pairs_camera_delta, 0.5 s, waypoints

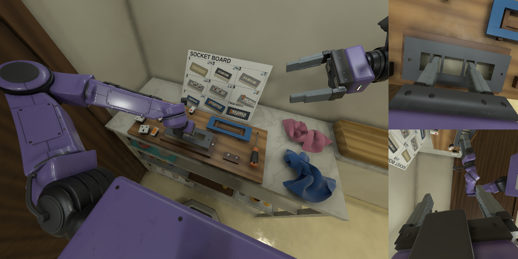R 265 -128 349, -86 5 52, -15 93 -34, 94. L -36 8 609, 14 26 96, 93 31 -22, 57. Base. Head 22 55. Camera 586, 0 -57 -82

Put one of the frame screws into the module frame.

R: position x=+51 y=+18 z=-11 | L: position x=+92 y=+16 z=-63 rotation rx=-11.3 ry=-10.9 rz=-18.5 | head pan=+0.3 tilt=-0.1
